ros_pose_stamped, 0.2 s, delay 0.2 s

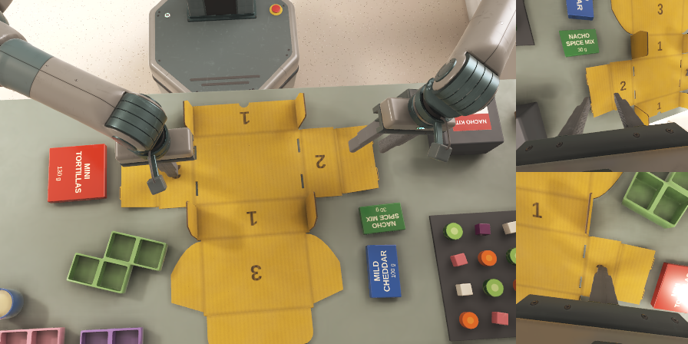R 676 -94 15, 0 2 -100, 3 -100 -2, 0. L 663 305 60, 1 -31 -95, 3 -95 31, 58. Base. Camera 938 61 899, -27 2 -96, 6 100 1
right_pose: {position: {x: 0.6764, y: -0.0940, z: 0.0152}, orientation: {x: -1.000, y: -0.016, z: -0.002, w: 0.012}}
right_gripper: {position: 0.0000}
left_pose: {position: {x: 0.6633, y: 0.3055, z: 0.0603}, orientation: {x: 0.987, y: 0.015, z: 0.004, w: 0.158}}
left_gripper: {position: 0.0580}
base: {forward: 0.0000, left: 0.0000, turn_left: 0.000}

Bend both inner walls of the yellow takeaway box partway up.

right_pose: {position: {x: 0.6772, y: -0.1174, z: 0.0528}, orientation: {x: -0.996, y: -0.016, z: 0.001, w: 0.084}}
right_gripper: {position: 0.0463}
left_pose: {position: {x: 0.6629, y: 0.3154, z: 0.0570}, orientation: {x: 0.987, y: 0.017, z: 0.002, w: 0.158}}
left_gripper: {position: 0.0745}
base: {forward: -0.0001, left: 0.0001, turn_left: 0.000}
